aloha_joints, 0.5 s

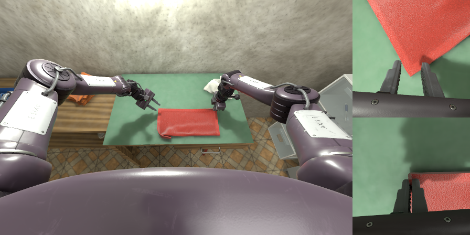R joints 68 23 -102 42 -57 -1 19, 603 -255 36, 9 0 -100, -100 -3 -9, 3. L joints 84 20 -144 57 -2 38 -156, 592 124 76, 2 -55 -84, -72 57 -39, 30. Torso joints 825. Base. Head 0 60. Camera 125 0 759, 49 0 -87, 0 -100 0
[1.460, 0.356, -2.519, 0.988, -0.043, 0.668, -2.719, 0.27, 1.191, 0.407, -1.777, 0.733, -0.987, -0.010, 0.337, 0.02, 0.825, 0.000, 0.000, 0.000, -0.001, 1.048]

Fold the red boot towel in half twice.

[1.430, 0.392, -2.288, 1.021, -0.392, 0.552, -2.409, 0.27, 1.191, 0.407, -1.777, 0.732, -0.988, -0.009, 0.337, 0.04, 0.825, 0.000, 0.000, 0.000, 0.000, 1.047]
